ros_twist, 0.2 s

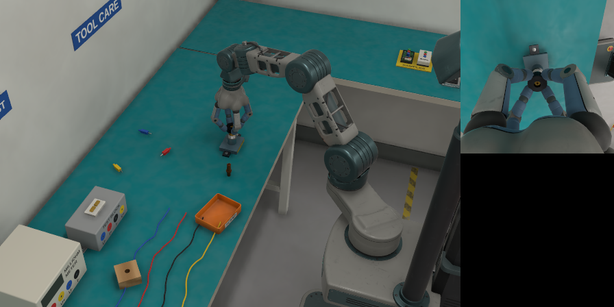R 580 -304 87, -1 0 -100, -59 81 0, 30, tips 0 -24 156, 24 0 157, 0 25 156, -24 0 157. Camera 83 1128 1275, 25 -71 -65, -94 -33 0

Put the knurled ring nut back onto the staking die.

twist: {linear: {x: 0.002, y: -0.001, z: -0.017}, angular: {x: 0.00, y: 0.00, z: 0.00}}
gripper: {position: 0.015}
thumb: {thumb_x: 0.000, thumb_y: 0.000, thumb_z: 0.000}
index: {index_x: 0.000, index_y: 0.000, index_z: -0.005}
middle: {middle_x: 0.000, middle_y: 0.000, middle_z: 0.000}
ring: {ring_x: -0.005, ring_y: 0.000, ring_z: -0.005}
